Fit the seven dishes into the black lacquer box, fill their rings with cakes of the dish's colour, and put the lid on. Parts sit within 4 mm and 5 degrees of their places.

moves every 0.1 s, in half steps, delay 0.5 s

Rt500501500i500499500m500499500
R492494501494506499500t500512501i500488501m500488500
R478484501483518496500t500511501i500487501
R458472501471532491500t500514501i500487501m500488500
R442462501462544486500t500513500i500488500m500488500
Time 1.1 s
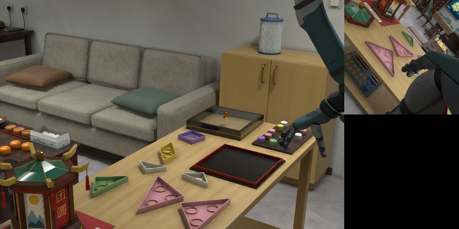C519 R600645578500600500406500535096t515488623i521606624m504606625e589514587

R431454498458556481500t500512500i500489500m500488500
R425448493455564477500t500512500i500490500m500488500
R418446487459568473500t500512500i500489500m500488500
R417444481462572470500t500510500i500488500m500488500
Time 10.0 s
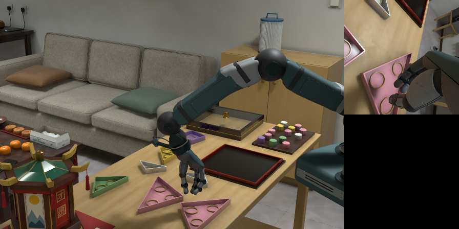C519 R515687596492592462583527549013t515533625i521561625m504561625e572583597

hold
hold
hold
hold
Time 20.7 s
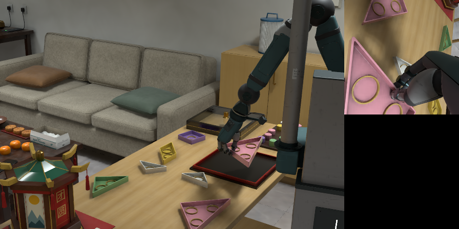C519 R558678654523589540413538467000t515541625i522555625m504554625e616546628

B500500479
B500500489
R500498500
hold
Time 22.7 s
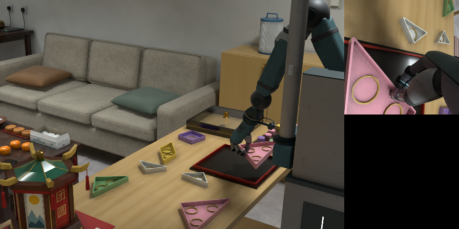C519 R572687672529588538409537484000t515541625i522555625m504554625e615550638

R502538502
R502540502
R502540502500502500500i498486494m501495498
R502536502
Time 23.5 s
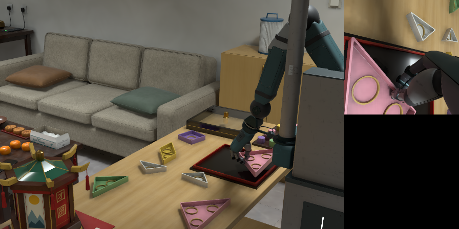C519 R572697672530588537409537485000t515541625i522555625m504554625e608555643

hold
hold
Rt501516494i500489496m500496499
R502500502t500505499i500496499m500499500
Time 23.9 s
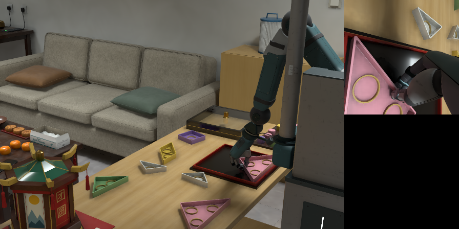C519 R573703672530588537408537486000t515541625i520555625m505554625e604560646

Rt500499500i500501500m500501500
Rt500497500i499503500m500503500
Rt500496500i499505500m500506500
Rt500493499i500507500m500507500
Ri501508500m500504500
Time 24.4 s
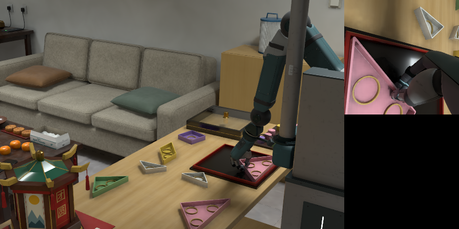C519 R573703672530588537408537486000t515541625i520555625m505554625e603560646

Rt500497499
R500496500i501507500
R500480500i501506501
R498458502500502500500
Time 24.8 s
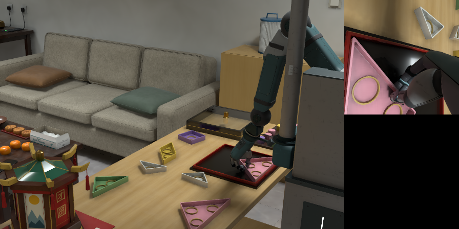C519 R573703672530588537408537486005t515537625i520557625m505557625e603560646

R494432515496514502500i500497501
R486420534490530503500i500495500
R477434561484552504500
R473460582479570507500
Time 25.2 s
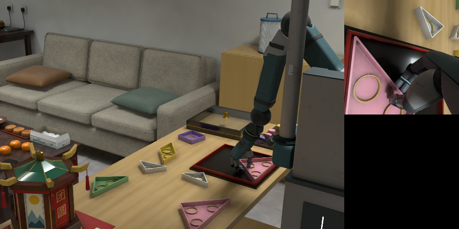C519 R573703672530588537408537486014t515532624i521562625m505561625e603560646

R473484596477580507500
R476498601477582507500
R481504601479582508500
R487506596483578508500
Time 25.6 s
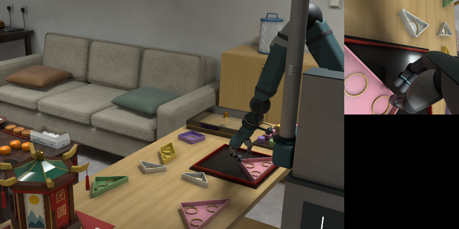C519 R572691675532589532407536494015t515533624i521563626m505561625e612553642

R493506577487562506500
R496504555491542505500
R499502528496522502500
hold
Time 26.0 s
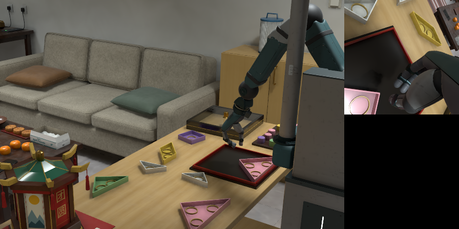C519 R566686691537593498414535537014t515533624i521561625m505561625e612556649

hold
hold
B500500502
B500500508
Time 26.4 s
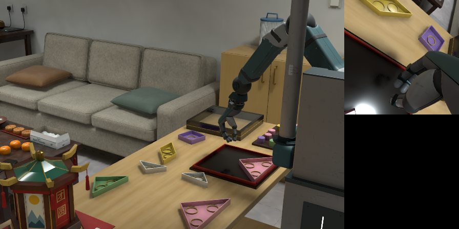C519 R563687706526593473437538568014t515533624i521561625m505561625e610563659

B500500518
B500500529
B500500538
B500500547
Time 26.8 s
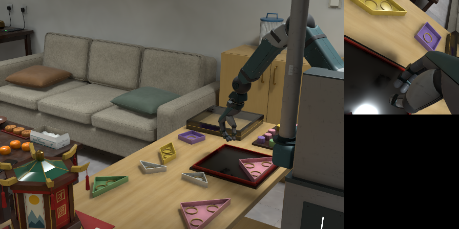C519 R563687707525593472439538569014t515533624i521561625m505561625e610563659

R500500498 B500500555
B500500563
B500500569
B500500575
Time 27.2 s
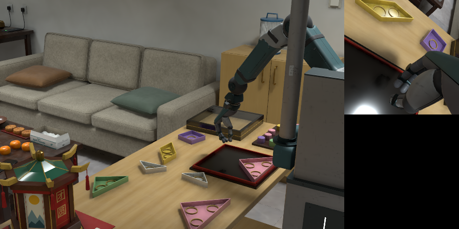C519 R557687702527593473435538566014t515533624i521561625m505561625e608563658

B500500579
R498498498 B500500583
B500500585
B500500586
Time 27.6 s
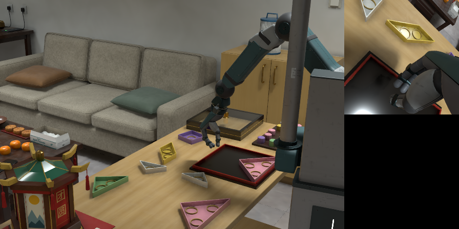C519 R542687687531593478425538554014t515533624i521561625m505561625e600563652

B500500586
B500500586
B500500584
B500500580
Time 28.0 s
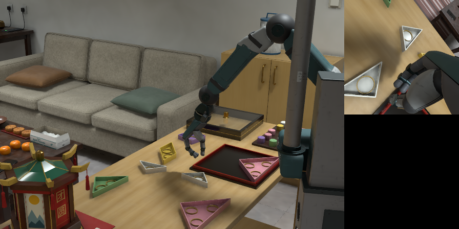C519 R525687663535593485415538536014t515533624i521561625m505561625e590563642

B500500574
B500500569
R502500502 B500500563
B500500555
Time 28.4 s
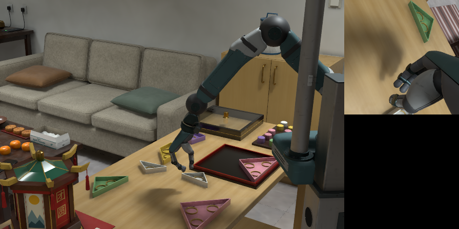C519 R514687632537593494408538514014t515533624i521561625m505561625e582563628

B500500547
B500500538
R500500500 B500500529
R500500502 B500500518
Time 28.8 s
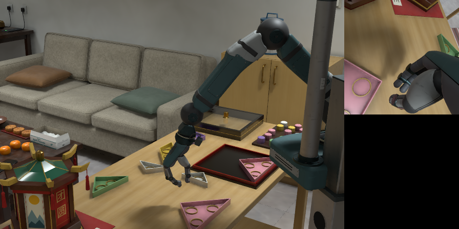C519 R511687605538593502408538494014t515533624i521561625m505561625e578563615

B500500509
R500500502
hold
hold
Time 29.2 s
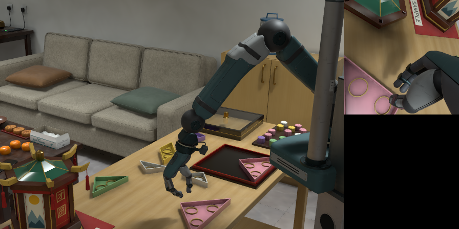C519 R512687589537593507409538482014t515533624i521561625m505561625e577563606

R500512504500502500500
R499526508
R499536508500502500500
R498536504
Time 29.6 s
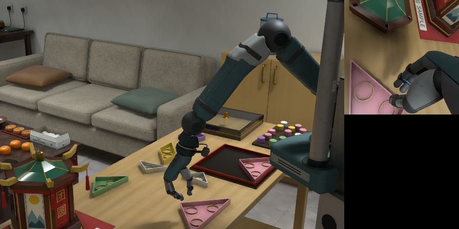C519 R512687586537593508409538480014t515533624i521561625m505561625e577563604

R500524502
hold
hold
hold
hold
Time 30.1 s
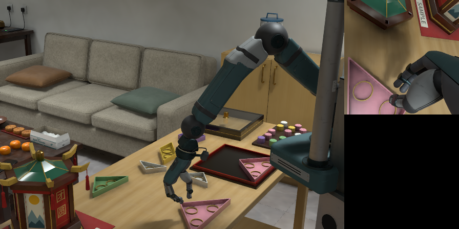C519 R512692587537593508409538481014t515533624i521561625m505561625e574565604

R502500498
R502500496
hold
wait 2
R500522502
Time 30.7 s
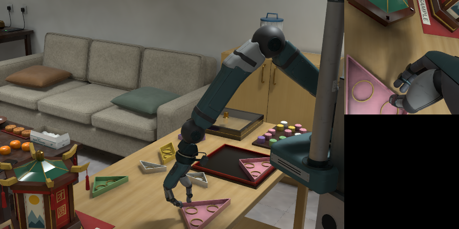C519 R512695587537593507409538482014t515533624i521561625m505561625e573567604

R498542502
R498552502
R498546502
R500528502
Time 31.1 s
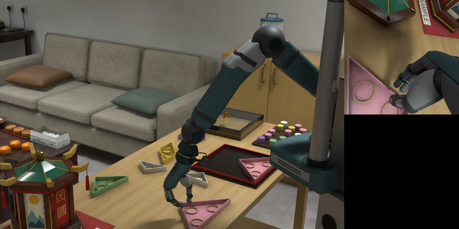C519 R512695587537593507409538481014t515533624i521561625m505561625e573567604

R500510500
hold
R502500502
R500500502
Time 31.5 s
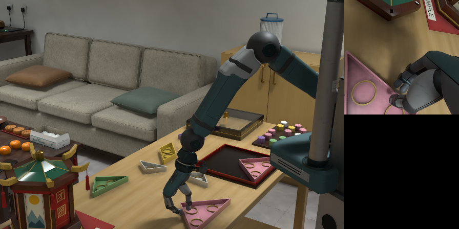C519 R511703587537593508409538481014t515533624i521561625m505561625e569571603

hold
Rt500504500i500496500m499495500
hold
Ri500495500m500495500
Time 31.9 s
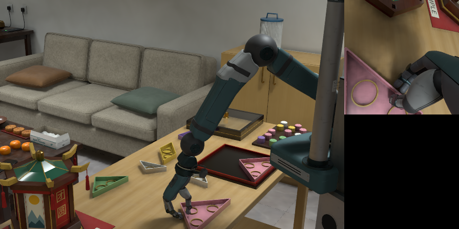C519 R511705587537593507409538481014t515533624i521561625m505561625e567574603

Rt500503500i500495500m500495500
Rt500503500i500495500m500495500
Rt500503500i500495500m500495500
Rt501503499i500498499m500499499
Rt501511496i499494497m500497498
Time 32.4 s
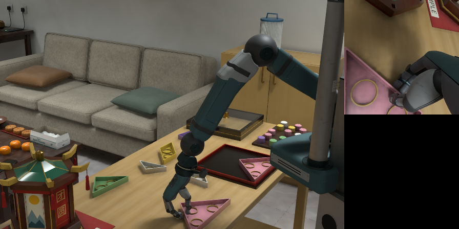C519 R511705587537593508409538482008t515535624i521559625m504558625e567574603

Rt502518493i499490495m501495496
Rt502519493i499489495m501494497
R500490498t502518493i499489495m501493497
R500476498
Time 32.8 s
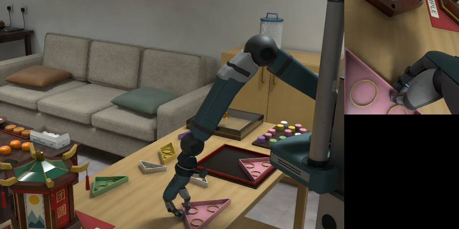C519 R511705587537593508409538481002t515537625i521554626m504554626e567574603

R500454502500502500500
R497430508500504500500
R488420521500508500500
R478424537500512498500
R469442560500520498500
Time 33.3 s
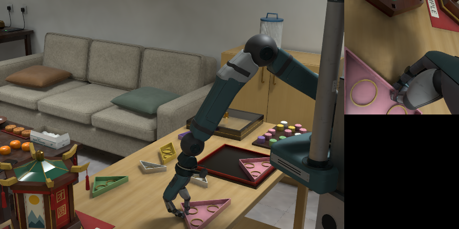C519 R511705587537593507409537481000t515539624i522553625m505554625e568573603

R458462585498528498500
R454480606498532498500
R453496618498534498500
R461504615498534500500
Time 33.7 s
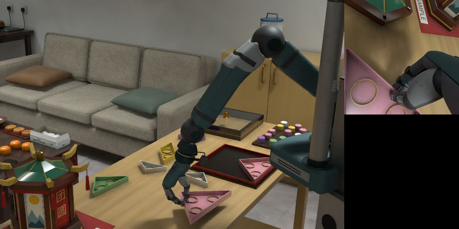C519 R510693589536593506408537484000t515538624i521553625m505553625e574566605

R472508604498530500500
R479504583498524500500
R487502560500516500500
R492502537500510500500
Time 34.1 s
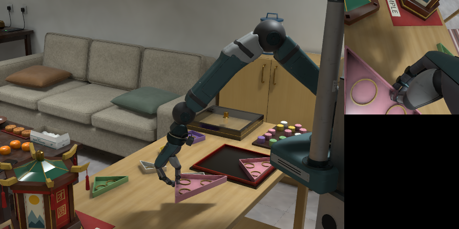C519 R502684604537593498407537500000t515538624i521553625m505553625e574564613

R498502518
R501500508
hold
hold
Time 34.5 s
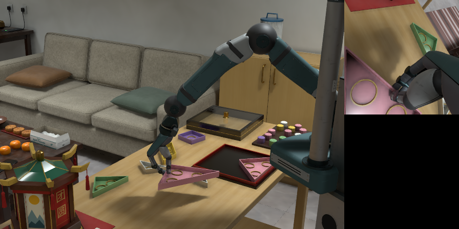C519 R495685624536593489409538519000t515538624i521553625m505553625e571568622

B500500498
B500500492
R500498498500500498500 B500500482
B500500472
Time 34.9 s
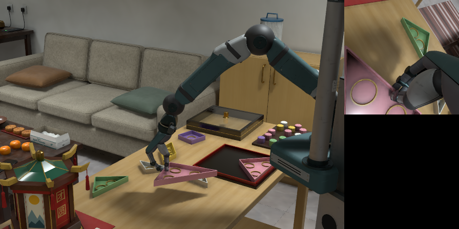C519 R494686629535593487410537523000t515538624i521553625m505553625e570569625

R502498502 B500500462
B500500453
Ri499490496m500493496 B500500445
R500498502 B500500438
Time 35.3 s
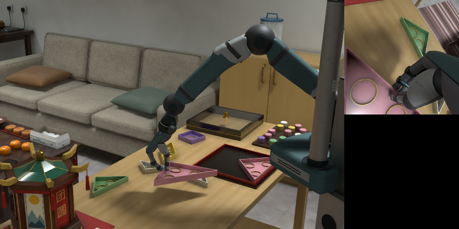C519 R495686630535593487410537524000t515538624i521553625m505553625e570569625

B500500432
B500500426
B500500421
B500500417
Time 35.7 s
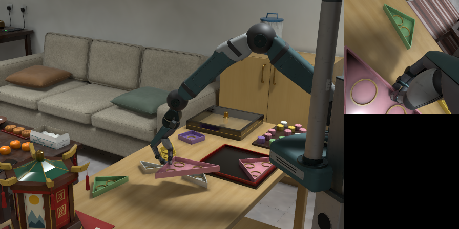C519 R498686645534593483413538533000t515538624i521553625m505553625e573569632

B500500415
B500500414
R502498502 B500500413
B500500415
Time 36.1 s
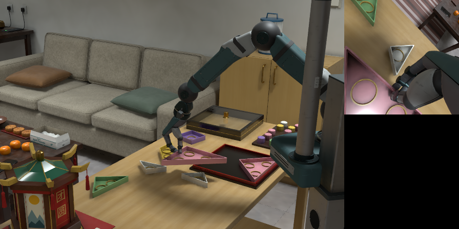C519 R509686672530593477421538548000t515538624i521553625m505553625e580569645

B500500417
R500498498 B500500420
B500500425
B500500431
